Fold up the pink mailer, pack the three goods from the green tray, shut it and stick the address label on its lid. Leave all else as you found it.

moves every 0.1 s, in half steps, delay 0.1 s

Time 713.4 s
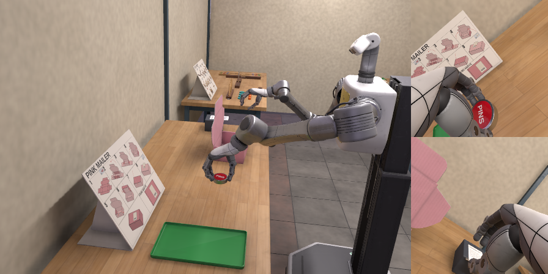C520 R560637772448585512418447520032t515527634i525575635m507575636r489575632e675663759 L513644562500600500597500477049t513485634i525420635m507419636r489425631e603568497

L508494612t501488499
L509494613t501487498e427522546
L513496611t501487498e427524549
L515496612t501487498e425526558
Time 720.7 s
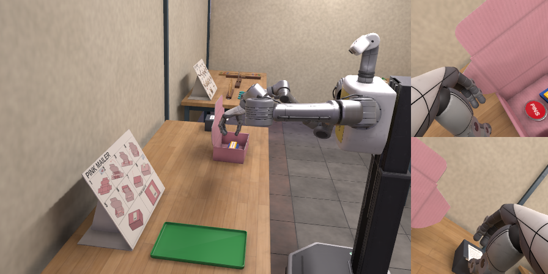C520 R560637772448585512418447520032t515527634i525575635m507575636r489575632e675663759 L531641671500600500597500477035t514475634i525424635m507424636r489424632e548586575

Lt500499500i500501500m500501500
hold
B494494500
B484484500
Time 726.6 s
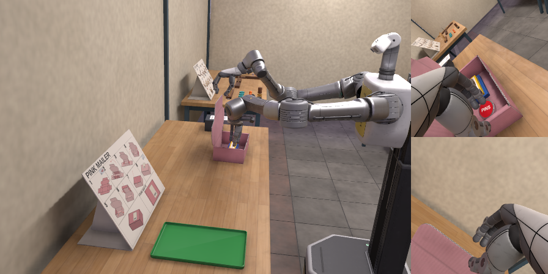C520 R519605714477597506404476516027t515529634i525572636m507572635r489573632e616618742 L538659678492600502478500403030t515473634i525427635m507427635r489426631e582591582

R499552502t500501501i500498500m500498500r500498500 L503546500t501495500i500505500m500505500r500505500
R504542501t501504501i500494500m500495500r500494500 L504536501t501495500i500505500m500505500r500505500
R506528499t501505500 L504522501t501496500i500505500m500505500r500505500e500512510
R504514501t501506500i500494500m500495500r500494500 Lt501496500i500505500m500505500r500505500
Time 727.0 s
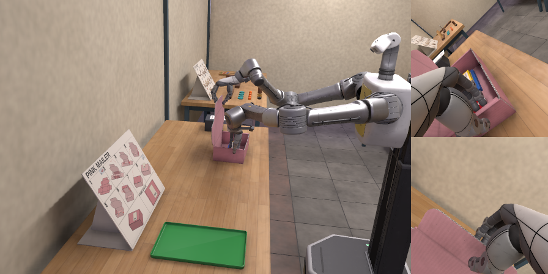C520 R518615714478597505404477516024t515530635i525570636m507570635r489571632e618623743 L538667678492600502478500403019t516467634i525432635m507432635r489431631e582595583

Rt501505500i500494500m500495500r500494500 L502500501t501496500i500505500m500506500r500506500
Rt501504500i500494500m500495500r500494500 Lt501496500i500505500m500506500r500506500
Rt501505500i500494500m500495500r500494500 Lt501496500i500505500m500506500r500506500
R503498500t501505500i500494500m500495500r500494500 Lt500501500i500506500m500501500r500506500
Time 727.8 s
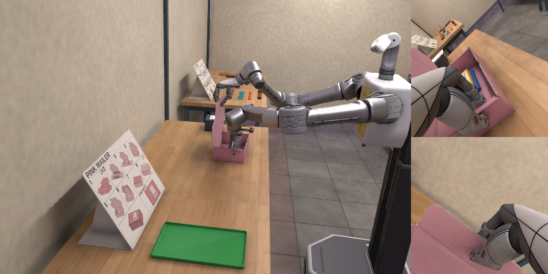C520 R519617714474596506405473516000t517541635i526557636m507557636r489556632e620627744 L538669678492600502478500403005t516462634i525441635m506441635r489441632e582595583

R521500496505500522500t504532484i495481491m499493495r500494497 Lt504465483i496518492r500506498
R521502496506500528500t504535482i495479490m499492496r500493497 Lt504465483
R521504496508500535500t504534482m500492496r500494497 Lt504465483
R521504496510500536500t504534483i494479490r500493497 Lt504465483r500506497
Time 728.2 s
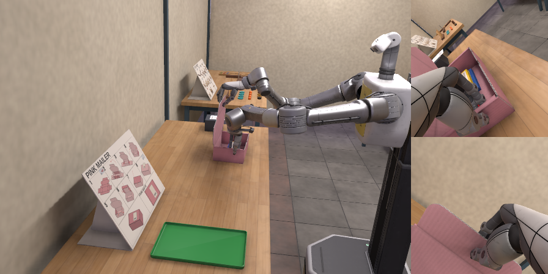C520 R523618713457590510412456514000t517543634i525556636m506557634r489556632e626636748 L538668678492600502478500403004t517461634i523441635m507441635r488441632e582595583

R524506496508500538500t504534483 Lt504465483
R524506496508500538500t504533483 L503498500t504465483
R524508496508500538500t504534482 Lt504465483
R521508496508500538500t504534483 Lt504466483
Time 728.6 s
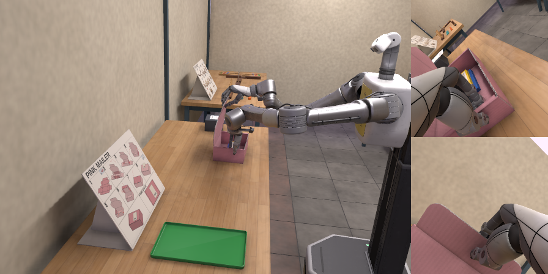C520 R526618713437577515424436511000t517543634i525556636m507557634r488557632e633645750 L538668678492600502477500403004t517461634i522441635m507441635r488441631e582595583

R518512497510500539500t504534483e545546505 Lt504466483
R514514498508500538500t503534483e544542502 Lt503466483
R513514500507500536500t503534483r501492496e541540497 Lt503466483
R508516499508500532500t503534483e533534494 Lt503466483
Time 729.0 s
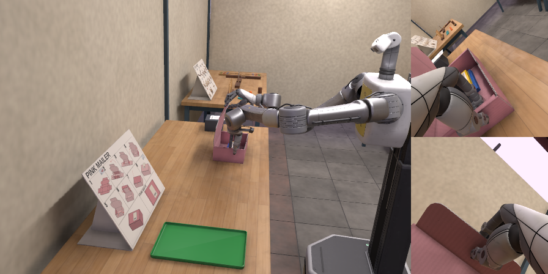C520 R529620712420557519443418507000t517543634i525556636m507557634r488557632e643654751 L538668678492600502477500403004t517461634i522441635m507441635r488441631e582595583

R506520499507500526500t503534483e526528493 Lt503466483
R500522503505500522500t503533483e521520494 Lt503466483
R497526503503502518500t503533483m499492496e518516494 Lt503466483
R496530505503502513500t503532483i495478489 Lt502466483
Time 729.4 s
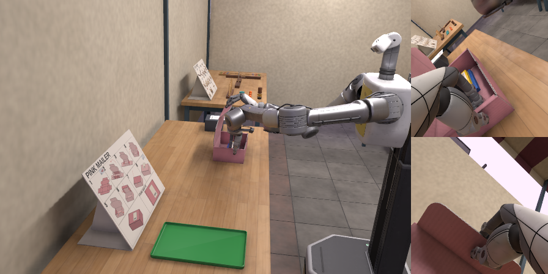C520 R530622712410539520460408503000t517544634i525557636m507557634r489557632e649660750 L538668678492600502477500403004t517461634i522441635m507441635r488441631e582595584

R495534503501500508500t503531484i495477489 Lt502466483
R495534503501500506500t502531484 Lt502466483
R496532502502500504500t502525489i496483492m499494497r500495498 Lt502466483
R502528501500500503500t500509497i499494498m500498500r500499500 Lt502466483
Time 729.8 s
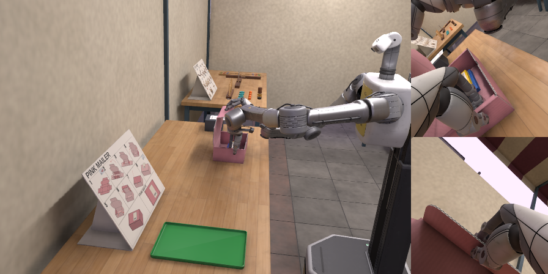C520 R530627712407531521469405501000t517543634i526557636m507557634r489555631e652663750 L538668678492600502477500403004t517461634i522441635m507441635r488441631e582595584

R504528501500500503500t500501500i499500500m500501500r500501500 Lt502466483
R511534499t500500499i499500500r500502500 Lt502466484
R515534497i499498499m500499499 Lt501474489i500515493m499508496r501504498
R515530497t500501499i499496498m500497498r500500499 Lt500491497i500505498m500503499r500501499
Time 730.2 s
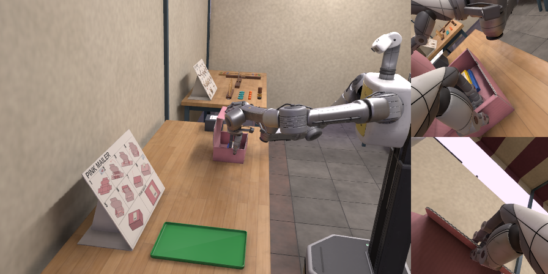C520 R532631711406527521472404500008t517540634i527564638m507564636r489560632e655665750 L538669678492600502477500403004t517461634i522441635m507441635r488441631e582595584

R515520497499500494500t500500499i498497498m500497497r500501499 Lt500501500i499500500m500499500r500499500
R522494495497500487500t500497499i498500497m500499497r500508500 Li499499500
R529468493495500478500t499493499i498503496m499502497r500508499e504508485 L501492498i499499500m500499500r500499500
R533446494493502471500t498489500i498507496m499507498r499511499e487496487 L501460498t500500499i500499500m500499500r500499500
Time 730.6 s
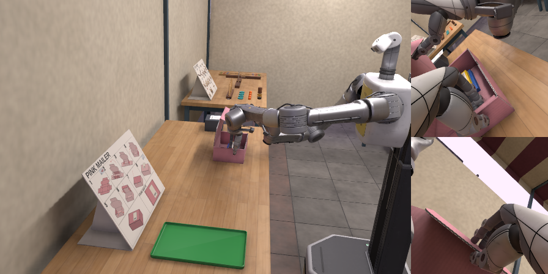C520 R536633711407530521469405501013t516538634i526567637m507566635r489562632e658667750 L539668678492600502478500403008t516463634i522440635m507440635r488440631e582595584

R535434492492502468500t499493501i498507498m499508500e469482493 L501426498500498500500t500501500i499498500m500498500r500498500
R542430490494500469500m500506501e458474495 L503430493505486497500t499505500i500494500m500493500r500493500
R546432494493500471500t500498500i500502501m500504501r500504501e457472496 L504456485509472492500t499507500i501491500m500491500r500491500
R543460520484498479500t500498500i501501502m500501501e484486507 L499474479510466490500t498509500i502489500m500491500r500487500
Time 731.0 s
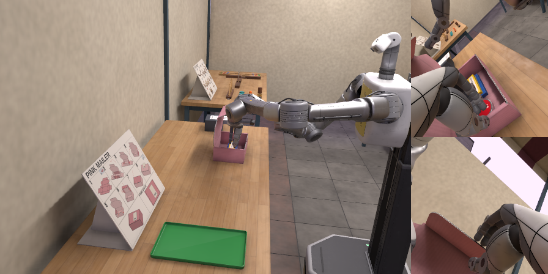C520 R544619709417553519447415506030t515528634i524575633m506575634r489573631e651663748 L539657677493600504485503401015t516466634i522435635m507435635r488435631e583587578

R537490550473498486500i501500502r500502500e519504521 L498476480513466490500i502492500m499492500
R536504573465498490500e539512531 L499476482513466490500
R537504579463498491500m500499500 L501476480510464490500
R535506577465498490500 L498478478510464490500i501500500
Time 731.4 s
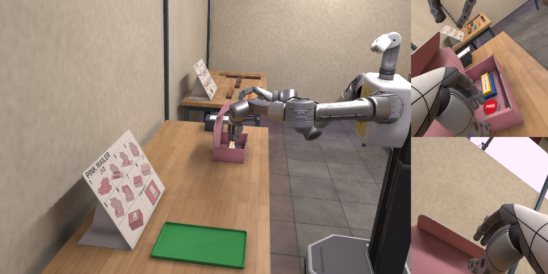C520 R551617717423563507439423519033t515527634i525575636m506575635r489576631e655664752 L538652673498599511507511401032t515473634i524426635m507426635r488425631e585585571

R532508578465498490500 L496480473513466490500
R527510578465498490500 L494484472513466490500
R521514579463498491500e544500541 L494486472510464490500
R514518581463498491500 L493488474510464490500
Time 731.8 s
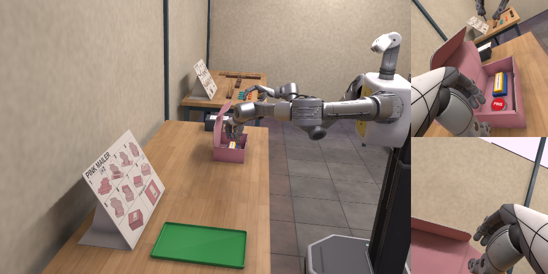C520 R558620733428568487433436536032t515527634i525575636m506575635r489576631e665666760 L537648668502598519534517407033t515474634i525425635m506425635r488424631e589581563

R506520582465498490500 L493488474513464490500
R494522580465498490500 L493490471513466490500
R485524576466496491500 L492492468513466490500
R479528573465496492500 L491492470512464489500
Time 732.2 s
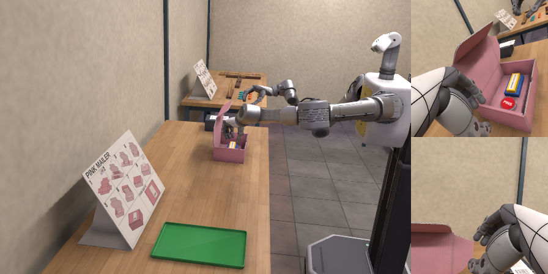C520 R559625751434567465427455551032t515527634i525575636m506575635r489576631e674664769 L535645662503596529560522423033t515474634i525425635m506425635r488424631e594584553

R472530573463498491500 L491492470510464490500
R464532566465498490500 L493492471512464492500
R457532560465498490500 L493492471513464490500
R446532544465498490500 L493492471513464490500
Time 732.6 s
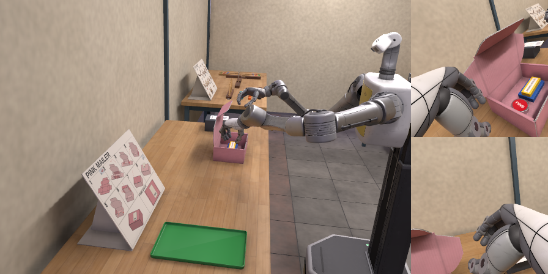C520 R553631764440560448423473558032t515527634i525575636m506575635r489576631e674661773 L532644657501593536578522441033t515474634i525425635m506425635r488424631e597591547

R437532527465498490500 L489494473513466490500
R430530508466498491500 L479494481519472489500
R429526489471500492500 L471496492524478489500
R441518468484500495500 L464496497527480489500
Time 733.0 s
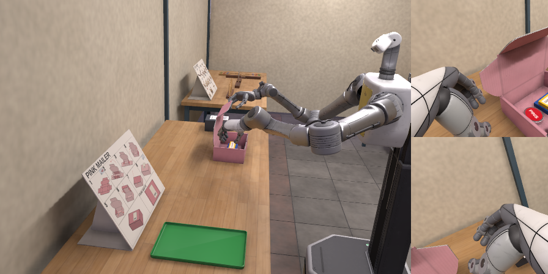C520 R540637770445548431420495560032t515527634i525575636m506575635r489576631e665657773 L529642652498589546591521464033t515474634i525425635m506425635r488424631e601598543

R459508459 L463496495527480489500
R481500469 L466494498530478488500
R496498486 L466494498529478490500e500542513
L466496501529480490500e499544517
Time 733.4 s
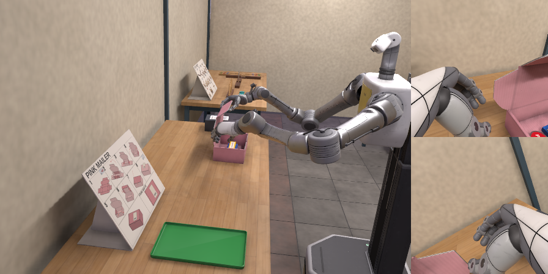C520 R531640763447544428420501560032t515527634i525575636m506575635r489576631e657656768 L520641652497576565597517485033t515474634i525425635m506425635r488424631e602608545

L465496502529480490500
L465498505529478490500
L467498506527478489500
L473498517527478489500
